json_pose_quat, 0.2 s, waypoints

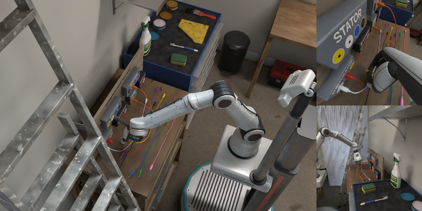R 667 246 71, 35 32 -88, 0 -94 -34, 0, tips 25 56 154, 26 82 156, 9 64 89, -14 61 79, -31 60 72. Base. Camera 177 1174 1737, 20 -58 -79, -92 -38 5
{"arm": {"position": [0.667, 0.246, 0.071], "rotation": [0.171, -0.969, 0.028, -0.174], "gripper": 0.000, "thumb": [0.025, 0.056, 0.154], "index": [0.026, 0.082, 0.156], "middle": [0.009, 0.064, 0.089], "ring": [-0.014, 0.061, 0.079], "little": [-0.031, 0.060, 0.072]}, "base": [0.000, 0.000, 0.000]}

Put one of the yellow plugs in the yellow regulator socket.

{"arm": {"position": [0.671, 0.245, 0.071], "rotation": [0.169, -0.969, 0.024, -0.176], "gripper": 0.001, "thumb": [0.025, 0.065, 0.150], "index": [0.027, 0.075, 0.152], "middle": [0.009, 0.064, 0.090], "ring": [-0.014, 0.060, 0.080], "little": [-0.030, 0.059, 0.073]}}
